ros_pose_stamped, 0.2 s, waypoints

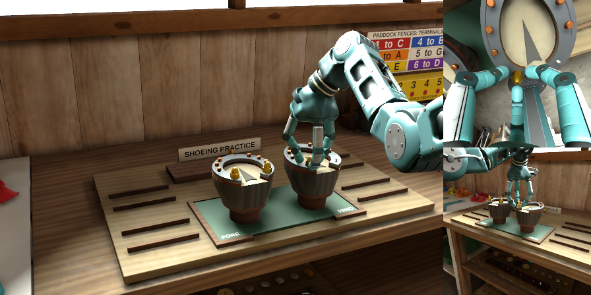R 650 -22 1030, -1 -1 -100, -70 -72 1, 30, tips 0 -23 152, 20 11 153, -20 12 152. Base. Camera -138 412 1417, 89 -26 -38, -28 -96 0
pose: {position: {x: 0.6500, y: -0.0222, z: 1.0304}, orientation: {x: 0.926, y: -0.377, z: -0.002, w: 0.006}}
gripper: {position: 0.0296}
thumb: {thumb_x: 0.0000, thumb_y: -0.0230, thumb_z: 0.1525}
index: {index_x: 0.0198, index_y: 0.0114, index_z: 0.1527}
middle: {middle_x: -0.0202, middle_y: 0.0117, middle_z: 0.1523}
base: {forward: 0.0000, left: 0.0000, turn_left: 0.000}

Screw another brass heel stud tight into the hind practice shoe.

pose: {position: {x: 0.6510, y: -0.0217, z: 1.0313}, orientation: {x: 0.986, y: -0.167, z: -0.001, w: 0.000}}
gripper: {position: 0.0294}
thumb: {thumb_x: 0.0000, thumb_y: -0.0234, thumb_z: 0.1519}
index: {index_x: 0.0203, index_y: 0.0114, index_z: 0.1524}
middle: {middle_x: -0.0199, middle_y: 0.0119, middle_z: 0.1524}
base: {forward: 0.0001, left: 0.0000, turn_left: -0.001}
